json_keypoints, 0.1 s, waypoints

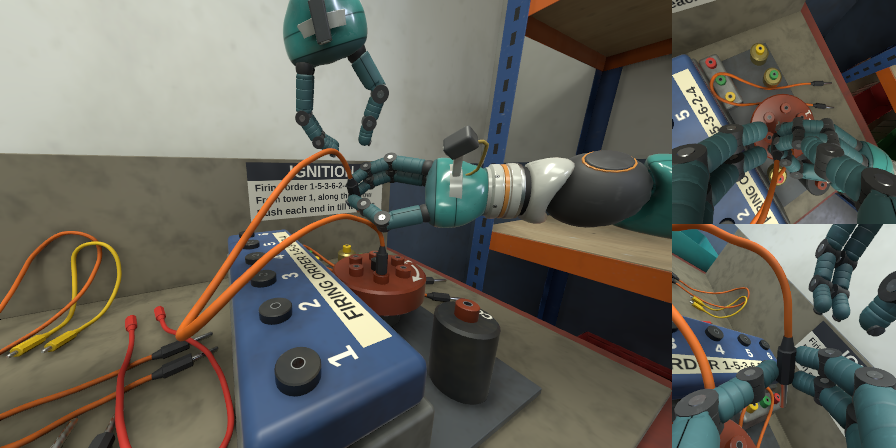R 510 -63 1040, 46 89 -5, 62 -28 74, 10, tips 0 -12 145, 12 16 146, -12 13 146. L 520 -46 1114, 32 -27 -91, -18 -96 23, 27, tips 0 23 146, 12 -22 147, -12 -22 147. Base. Head -4 13. Camera 201 -7 1072, 97 -7 -23, -7 -100 0
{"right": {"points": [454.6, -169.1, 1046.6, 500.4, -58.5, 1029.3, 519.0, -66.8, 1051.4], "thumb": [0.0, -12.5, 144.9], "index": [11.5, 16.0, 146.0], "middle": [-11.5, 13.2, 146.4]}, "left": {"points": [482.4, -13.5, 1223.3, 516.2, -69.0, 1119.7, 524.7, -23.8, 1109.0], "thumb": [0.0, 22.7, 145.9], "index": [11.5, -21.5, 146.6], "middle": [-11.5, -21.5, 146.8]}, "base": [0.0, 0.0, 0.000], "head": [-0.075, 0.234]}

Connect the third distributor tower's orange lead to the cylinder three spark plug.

{"right": {"points": [454.7, -169.1, 1046.8, 503.5, -59.9, 1033.0, 515.9, -65.4, 1047.7], "thumb": [0.0, -0.2, 139.5], "index": [11.5, 6.3, 142.6], "middle": [-11.5, 2.9, 142.6]}, "left": {"points": [474.9, -15.2, 1211.3, 508.5, -68.5, 1106.5, 519.6, -23.3, 1097.7], "thumb": [0.0, 22.5, 145.9], "index": [11.5, -22.1, 146.6], "middle": [-11.5, -21.9, 146.6]}, "base": [-0.2, -0.3, 0.000]}
